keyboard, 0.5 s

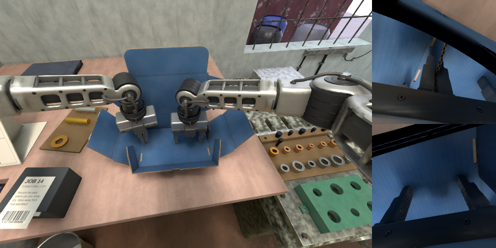R 9 455 328, 0 100 2, 100 0 7, 75. L -146 434 321, 0 100 1, 95 0 30, 2. Base. Head 0 49. Camera 470, 0 75 66, 100 0 0

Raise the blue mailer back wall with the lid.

R> d1 r31 s1 L> a1 x2
